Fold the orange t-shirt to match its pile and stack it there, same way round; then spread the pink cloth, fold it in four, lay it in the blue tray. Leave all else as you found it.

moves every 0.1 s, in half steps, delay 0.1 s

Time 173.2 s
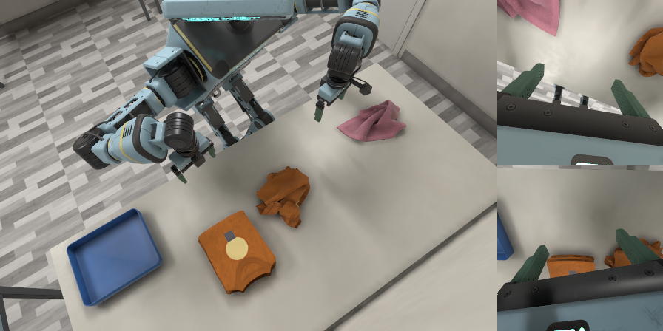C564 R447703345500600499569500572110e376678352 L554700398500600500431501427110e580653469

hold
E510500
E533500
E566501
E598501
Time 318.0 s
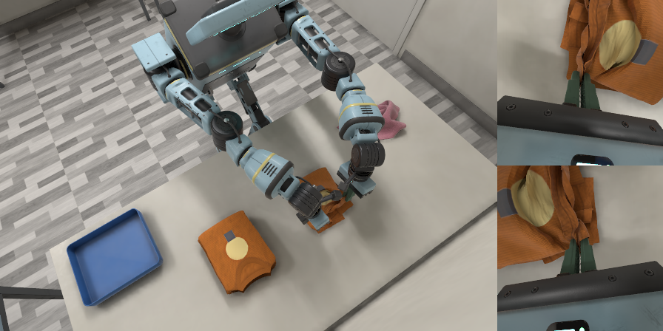C564 R540738312526596497553483417005e471685369 L568738332492596475448517583004e560684422

hold
hold
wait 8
R506502490493500496523e477500476 L505500492493500496524
R512502481486500491500 L510502485488500493500
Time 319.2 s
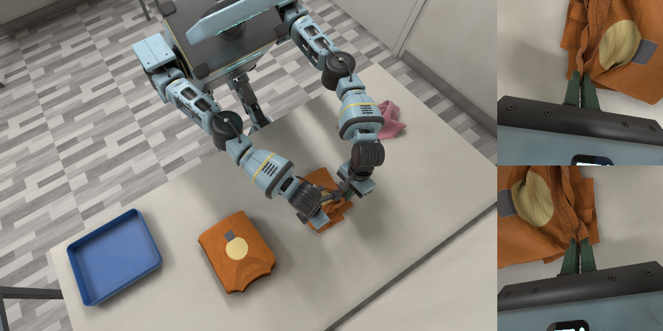C564 R540738312526596497553483417005e471685369 L568738333492596475448517583004e560684422

R510500480485500490500 L511502483486500491500
R510500485486500491500 L510502485485500490500
R511500486486502491500 L510502485484500492500
R512502484485500490500 L512502484484500492500
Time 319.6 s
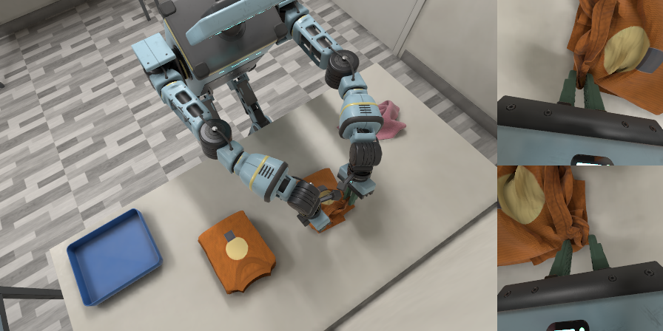C564 R542738308532594487552471420028e463684361 L570738329498594466449529581021e564685425

R511500483486500489500 L511500483485500490500
R507500485488500490500 L507500485486500491500
R505500492 L504500490
hold
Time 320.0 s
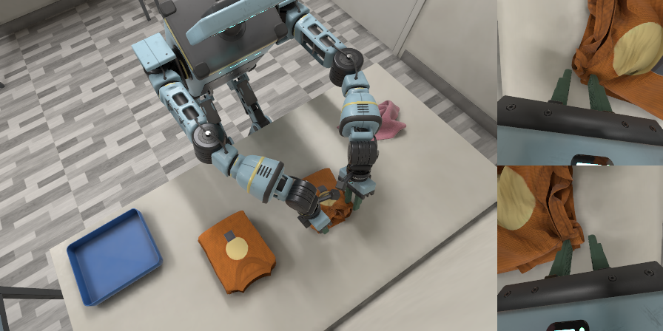C564 R544738304539589477549459423028e458685358 L572738326504589455451541577028e568686427

hold
hold
hold
R491464492495500497522 L513466506495500497522e521476516
R484434485492500495500 L524434511492498495500e533458526
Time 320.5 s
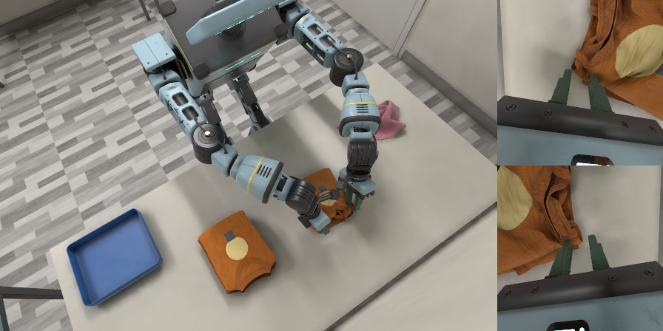C564 R545738304539589477549458424028e458685358 L572738325504589455452542577028e568686427

R477442492492492497500 L522442518496490502500
R475472503495484504500 L512474522502482511500
R475486506497480505500 L509492523505478515500
R477490509498478506500 L507494523504476517500
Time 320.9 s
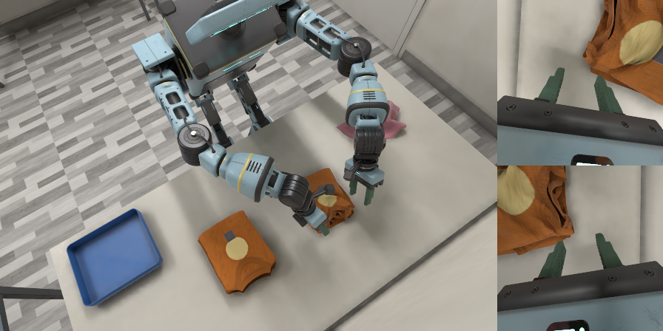C564 R540728303541587474553454429050e449678353 L576728329506588452445543572050e574679432

R475490510497478508500 L504492527504474517500
R473490509496478507500 L504492527505474518500
R472490511498478506500 L506494528505476518500
R472492511498478506500 L505496529506476516500
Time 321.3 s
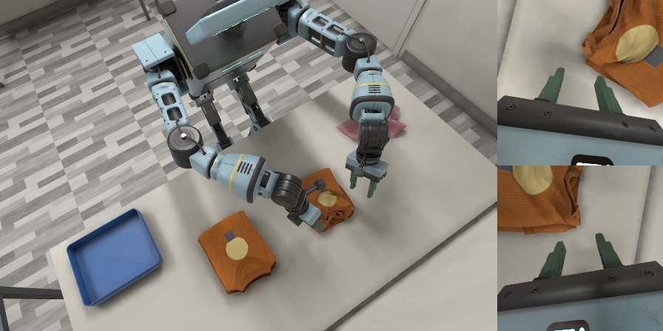C564 R535725305541589479566455440050e443677351 L578726334504590456428533561050e577678435

R471490512498478506500 L505494529506474516500
R469490511497478508500 L503494528505474518500
R470492510497478508500 L506494528505476518500e516492520
R471494512498478506500 L505496529505476518500e516488520
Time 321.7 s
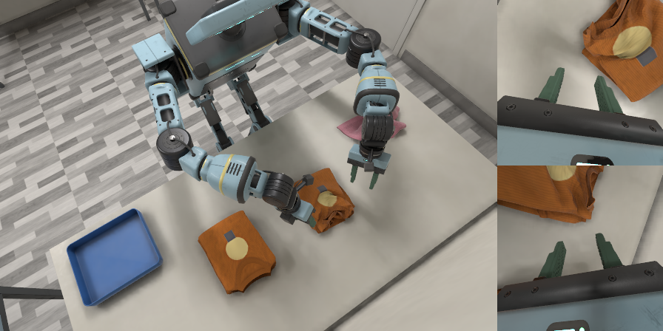C564 R528723307539591484578458453050e437675348 L579725341500592460414520546050e581677440

R469492511498478506500 L505494529505476518500e516492520
R469490511496478507500 L505494529506476516500
R472492511496478507500 L505496529506474516500
R473492509498480506500 L506494525505476515500
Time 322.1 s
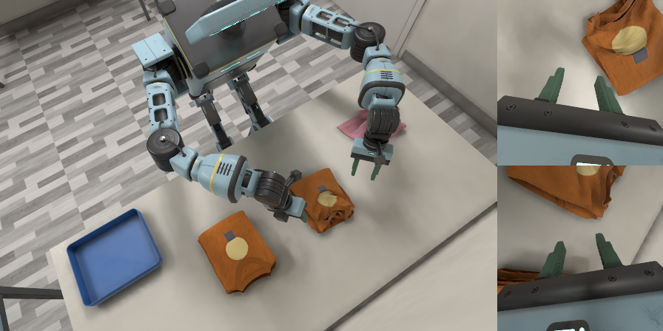C564 R521722310537592489587462468050e431673347 L580724347496593464405507530050e585676444

R484494506500488504500 L502496515502486511500
hold
R500500500
hold
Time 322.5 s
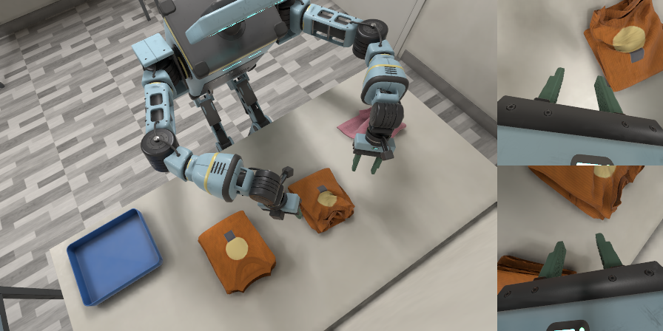C564 R518720311534594491591465477050e428673347 L581723351492593465402499518050e587676447

R501502503501502498512 L497500501501502498512
R503504514504510500500 L486502503500514496500
R506508528508520503500 L475506506500526493500
R508510536510526504500 L470508510502530494500
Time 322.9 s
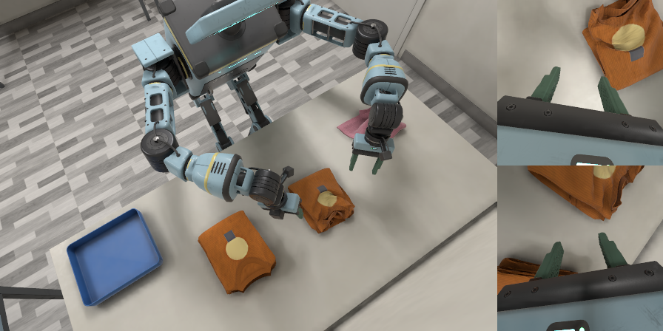C564 R518721312534594492590465473062e428673347 L579723351492594466403500523062e587676447

R508510536511526502500 L470508510502530494500
R506510535511526502500 L469508508500530493500
R506510535511526502500 L469508508502528494500
R506510535510526504500e508488503 L469506508502528494500
